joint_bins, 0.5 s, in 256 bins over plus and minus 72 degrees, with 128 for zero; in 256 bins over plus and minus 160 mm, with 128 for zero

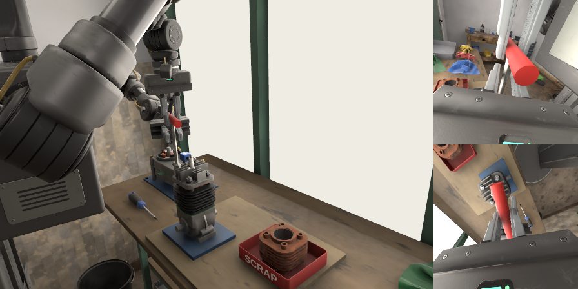R joints 136 -6 -101 111 -57 36 130, 350 49 365, 0 0 -100, -99 11 0, 19. L joints 85 50 -115 130 11 24 -112, 346 39 322, -23 -97 0, -97 23 0, 22. Torso joints 821. Base. Camera 98 -724 565, 41 85 -32, 89 -46 -6

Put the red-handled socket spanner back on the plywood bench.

134 128 125 126 133 134 91 0 132 132 130 130 127 130 132 50 128 128 128 128
